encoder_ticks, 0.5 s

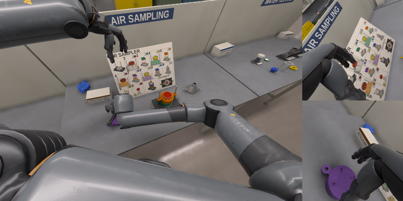R joints 64 8 -85 102 33 -61 51, 349 268 65, 0 0 -100, 43 90 0, 96, tips 16 -13 122, 29 106 123, 6 107 124, -13 40 66. L joints 103 106 -84 138 88 -63 48, 500 237 355, 1 0 -100, -98 18 -1, 70, tips 16 -3 124, 27 -90 125, 6 -90 125, -13 -40 67. Torso joints 727. Base. Camera 121 15 591, 57 12 -81, 20 -98 0
2776,2141,1077,3213,2426,1357,2623,96,16,-13,122,29,106,123,6,107,124,-13,40,66,3224,3258,1095,3617,3055,1336,2598,70,16,-3,124,27,-90,125,6,-90,125,-13,-40,67,727,0,0,2048

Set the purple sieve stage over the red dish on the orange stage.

2754,2135,1055,3187,2400,1383,2624,96,17,-13,122,29,106,123,6,107,124,-13,40,66,3224,3259,1095,3617,3055,1336,2598,70,16,-3,124,28,-90,125,6,-90,125,-13,-40,67,726,0,0,2048
